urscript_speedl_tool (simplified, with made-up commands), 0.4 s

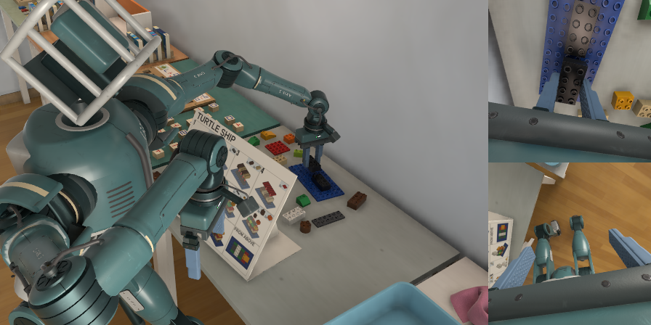R -59 683 717, 0 100 0, -30 0 -95, 110. L 225 979 1428, 0 100 0, -92 0 -40, 31. Base. Camera 1795, 1 57 82, 100 -1 0

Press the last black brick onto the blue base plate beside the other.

right: speedl(in_tool([0.000, 0.000, 0.000, 0.00, 0.00, 0.00]), a=5)
right: rq_move(0)
left: speedl(in_tool([-0.002, -0.002, 0.010, 0.00, 0.00, 0.00]), a=5)
left: rq_move(214)
set_base([0.000, 0.000, 0.000])
